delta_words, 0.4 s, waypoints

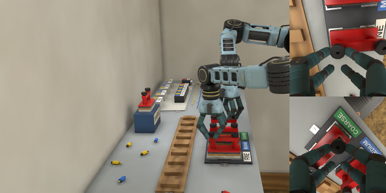R 316 494 1593, 0 100 1, 55 1 -83, 21, tips 18 -18 131, 19 19 131, -19 12 129, -19 -12 130. L 211 494 1386, 0 100 0, 96 0 -28, 22, tips 19 19 131, 19 -19 131, -19 -14 130, -19 14 130. Base. Camera 596, -2 24 97, 100 6 0

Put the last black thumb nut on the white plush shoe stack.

R left 4 away 11 cw 31 close 15t500506498i499490497m500498499r500502499 L left 8 down 1 away 5 cw 31 close 16t500492497i500513496m500508497r500492497 B500500500
